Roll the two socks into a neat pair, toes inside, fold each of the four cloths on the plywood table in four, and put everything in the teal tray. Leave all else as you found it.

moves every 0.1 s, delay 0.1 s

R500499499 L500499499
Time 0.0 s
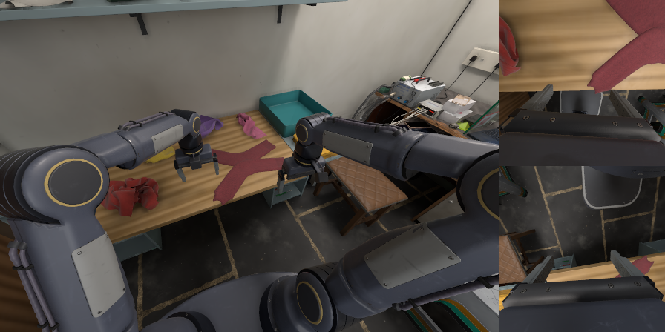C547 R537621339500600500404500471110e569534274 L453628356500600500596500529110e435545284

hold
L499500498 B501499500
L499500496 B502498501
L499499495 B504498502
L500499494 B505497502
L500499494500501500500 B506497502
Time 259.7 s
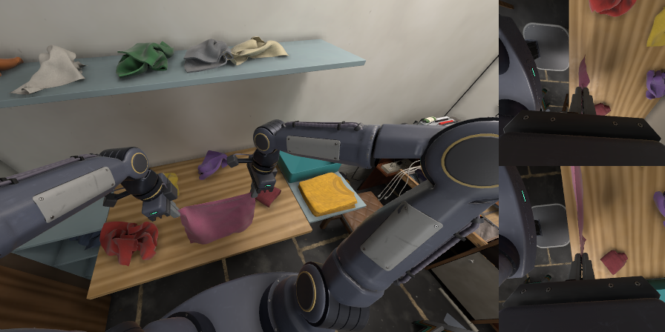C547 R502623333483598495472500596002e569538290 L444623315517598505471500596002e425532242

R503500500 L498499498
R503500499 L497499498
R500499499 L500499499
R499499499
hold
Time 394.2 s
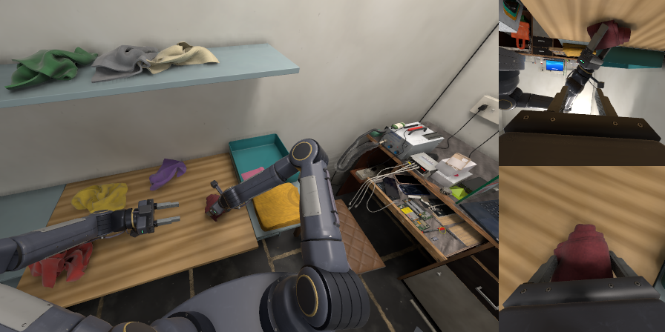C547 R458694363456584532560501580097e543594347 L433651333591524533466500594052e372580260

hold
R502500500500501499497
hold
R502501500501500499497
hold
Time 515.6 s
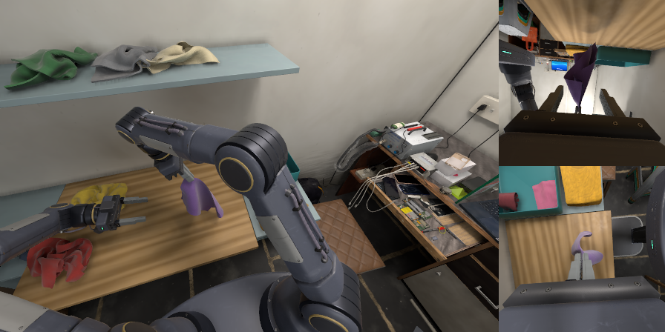C547 R450617344529595509529500404002e500549299 L407643330593525528471500596070e372578256

R500500501500495500500
R499500503500489500500
R498499504500487500500
R497499504500487501500
R497499504500487501500
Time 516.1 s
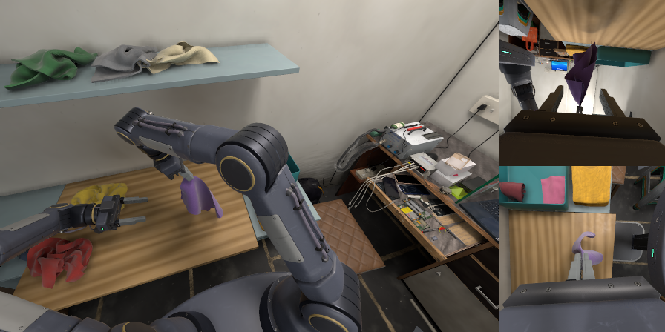C547 R449617345527595514545500411002e501548300 L407643330593525528471500596070e372578256

R498499504500487500500
R498499504501486500500
R498499504501486500500
R498499504500487500500
R498499504500487500500
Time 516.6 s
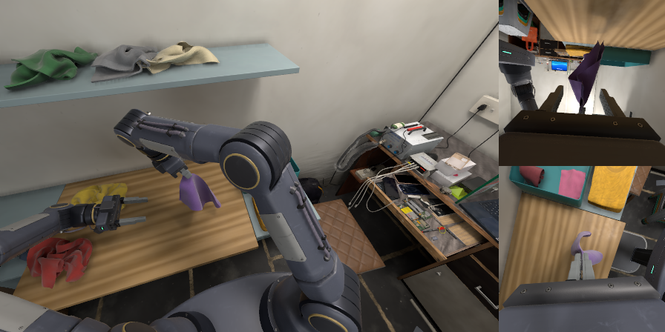C547 R447617348523595520566500425002e502548300 L407643331593525528471500596070e372578256

R498499504500486500500e501499499
R498499503500487501500
R497499503500487500500
R497499504500487500500
R497500504500486500500
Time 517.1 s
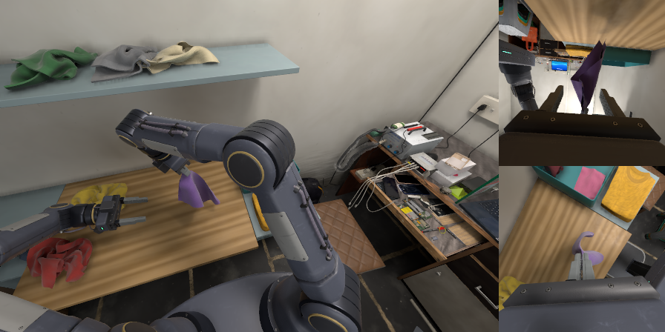C547 R445616350518595525582499443002e504547300 L407643330593525528471500596070e372578256

R498500504500487501500
hold
R501499500500497500500
hold
hold
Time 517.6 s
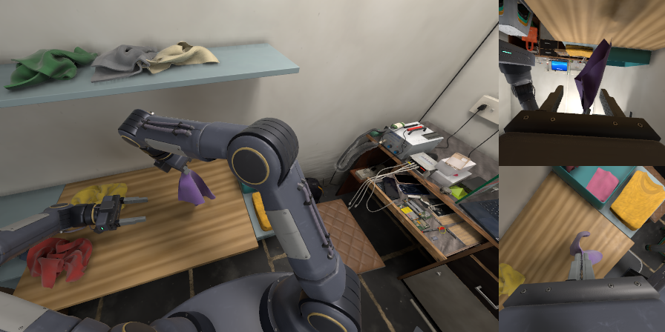C547 R444617351514595527589500454002e505547301 L407643330593525528471500596070e372578256

hold
hold
hold
hold
hold
